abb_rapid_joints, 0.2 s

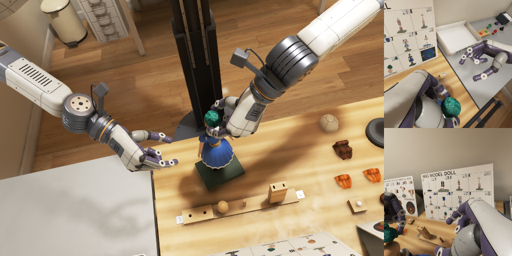R joints 63 64 -98 107 139 -3 -6, 503 -140 278, -8 82 -57, 100 9 0, 29, tips 15 17 124, 15 77 125, 6 44 74, -10 40 66, -21 39 59. L joints 75 37 -96 102 94 -40 59, 461 -24 305, -56 -55 -62, -83 35 43, 22, tips 14 -21 125, 14 -70 125, 6 -45 63, -10 -43 56, -22 -42 51. Torso joints 865. Base. Camera 855 -54 861, -57 -3 -82, 16 97 -15
T_ROB_R: MoveAbsJ [63.1,63.8,-98.2,107.3,139.4,-2.6,-6.2], vmax, fine, tool0;
T_ROB_R: g_MoveTo 28.5;
T_ROB_R: Set_thumb [15.2,16.7,124.4];
T_ROB_R: Set_index [15.0,76.7,125.4];
T_ROB_R: Set_middle [6.1,43.7,74.2];
T_ROB_R: Set_ring [-9.8,40.2,65.9];
T_ROB_R: Set_little [-21.4,39.0,59.5];
T_ROB_L: MoveAbsJ [75.5,36.7,-96.2,101.7,93.9,-40.0,59.5], vmax, fine, tool0;
T_ROB_L: g_MoveTo 21.7;
T_ROB_L: Set_thumb [13.9,-20.9,124.7];
T_ROB_L: Set_index [14.5,-70.5,125.2];
T_ROB_L: Set_middle [6.3,-44.8,62.9];
T_ROB_L: Set_ring [-9.9,-43.2,55.8];
T_ROB_L: Set_little [-21.7,-41.6,50.8];
Set_torso [865.5];
Set_base [0.0,0.0,0.0];

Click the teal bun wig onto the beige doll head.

T_ROB_R: g_MoveTo 28.6;
T_ROB_R: Set_thumb [15.2,16.9,124.4];
T_ROB_R: Set_index [15.0,76.4,125.4];
T_ROB_R: Set_middle [6.0,43.8,74.3];
T_ROB_R: Set_ring [-9.8,40.3,65.8];
T_ROB_R: Set_little [-21.0,39.0,59.3];
T_ROB_L: MoveAbsJ [75.3,36.1,-96.1,100.8,95.3,-41.2,59.1], vmax, fine, tool0;
T_ROB_L: g_MoveTo 6.6;
T_ROB_L: Set_thumb [14.5,-33.9,122.5];
T_ROB_L: Set_index [16.3,-59.4,123.5];
T_ROB_L: Set_middle [6.3,-44.8,62.8];
T_ROB_L: Set_ring [-10.0,-43.4,55.6];
T_ROB_L: Set_little [-21.3,-41.6,50.8];
Set_base [0.0,0.1,0.0];
